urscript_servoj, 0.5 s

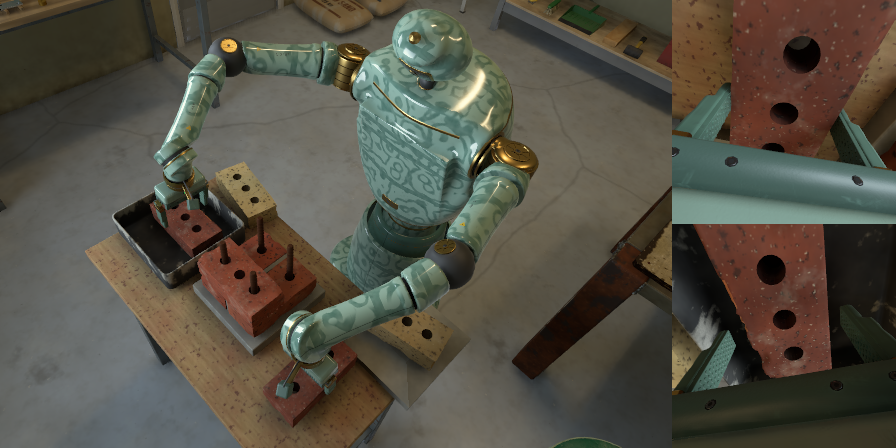R joints 118 39 -119 77 -107 89 -81, 626 -313 808, 1 -11 -99, 100 0 1, 106. L joints 109 16 -118 46 -95 95 -2, 669 210 782, -12 1 -99, 3 -100 -2, 92. Torso joints 185. Base. Camera 959 447 1762, -49 -39 -78, -70 71 9
servoj([2.0591, 0.6845, -2.0758, 1.3474, -1.8754, 1.5450, -1.4077]) # right
rq_move(10) # right
servoj([1.9027, 0.2795, -2.0547, 0.7943, -1.6575, 1.6604, -0.0368]) # left
rq_move(42) # left
set_torso([0.185])
set_base([0.000, 0.000, 0.0000])

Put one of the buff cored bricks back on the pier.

servoj([2.1095, 1.0199, -1.9605, 1.6997, -1.7555, 1.4859, -1.3369]) # right
servoj([2.1365, 0.2712, -2.0861, 0.8117, -1.6542, 1.9030, -0.1981]) # left
rq_move(66) # left
set_torso([0.186])
set_base([0.000, 0.000, -0.0002])
